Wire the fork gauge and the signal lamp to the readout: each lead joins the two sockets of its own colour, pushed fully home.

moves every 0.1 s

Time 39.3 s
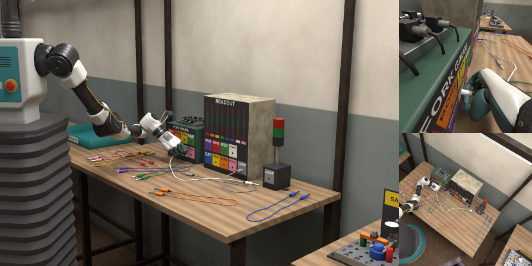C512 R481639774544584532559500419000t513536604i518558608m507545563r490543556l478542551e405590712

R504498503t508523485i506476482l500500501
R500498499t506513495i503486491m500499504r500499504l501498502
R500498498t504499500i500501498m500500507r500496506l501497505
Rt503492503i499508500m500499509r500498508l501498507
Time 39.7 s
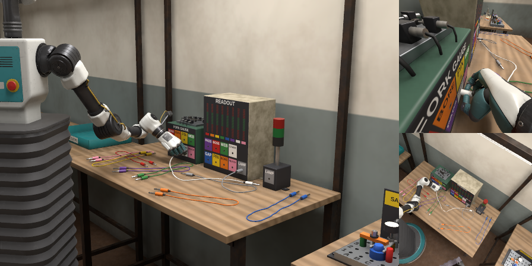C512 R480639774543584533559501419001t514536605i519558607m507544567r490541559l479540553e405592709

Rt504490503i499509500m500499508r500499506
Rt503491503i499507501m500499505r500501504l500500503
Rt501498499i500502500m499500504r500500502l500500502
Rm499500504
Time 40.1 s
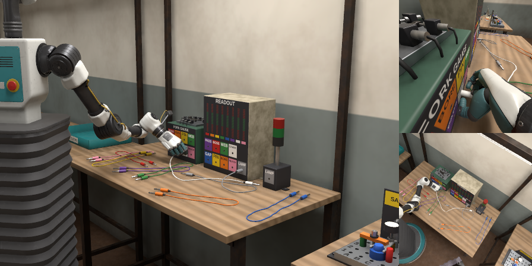C512 R481639774544584532559500419014t518526608i517567608m506543572r490540566l479539559e405591709

R498499499t499502499i500499500m499501504
R493490494m500501505
R486480488
R477470480500499500500m500501500
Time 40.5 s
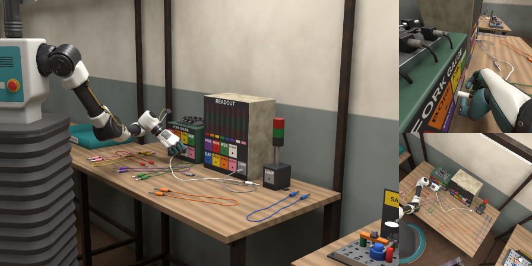C512 R479636772544584532559500419013t518527607i517567608m506543576r490540566l479539560e405594705

R468467474499498500500m500500499
R467474471497488502500m500500498
R471486473494476506500
R477496476492467507500
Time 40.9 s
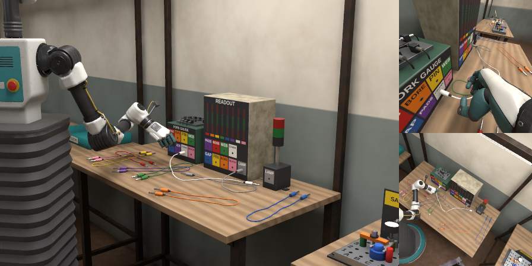C512 R465625761534587535572500431012t518528607i517566608m506543574r490540566l479539560e404599687

R482501480490465507500
R484503483489464506500
R484502485489465504500
R483502485489465503500
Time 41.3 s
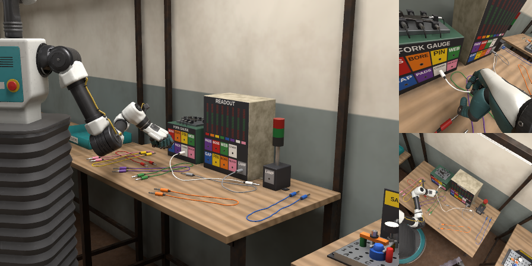C512 R458627753509594533597500475012t517528607i517566608m506543574r490540566l479539560e412596666

R483503485488465502500
R484503485488465500500
R484503485489465498500
R486503487491469497500
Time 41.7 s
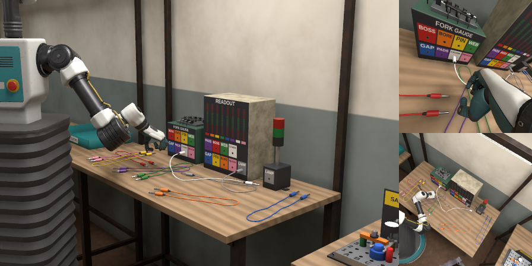C512 R451628747496598519598500520012t517528607i517566608m506543574r490540566l479539560e423586650

R488502489492474497500
R491501493494481498500
R493500496496487498500
R495500499498493499500
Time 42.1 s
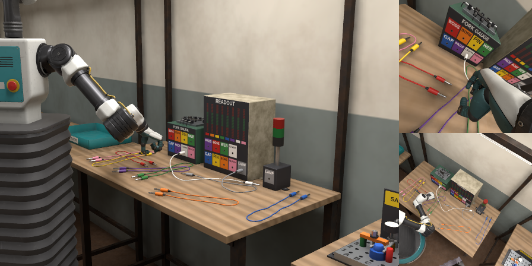C512 R447630741496600506584500554012t517528607i517566608m506543574r490540566l479539560e430577644

R498499500499497500500
R499499501
hold
hold
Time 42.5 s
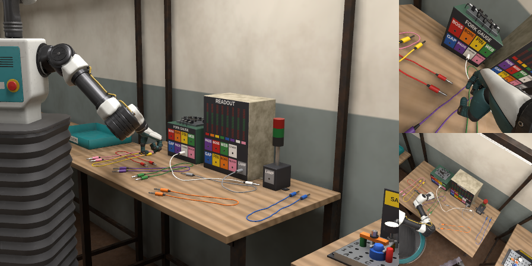C512 R446630741496600505583500556012t517528607i517566608m506543574r490540566l479539560e431575643

B498497494
B494490482
B489482468
B485476457
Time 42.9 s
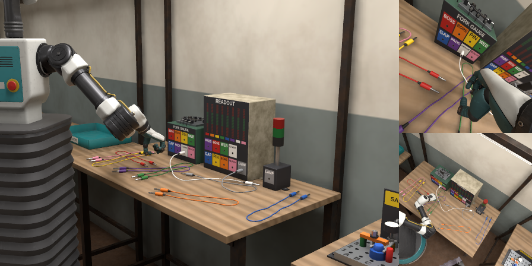C512 R452630734496600505585500552012t518528607i517566608m506543574r490540566l479539560e433575636

B483472451
B483471449
B484473452
B487479461
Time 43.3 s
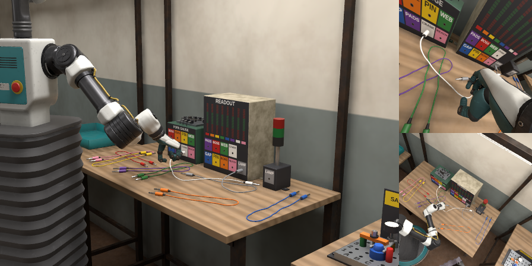C512 R471630704496600506592501539012t517528607i517566608m506543574r490540566l479539560e436575612

B491486473
B496494488
hold
hold
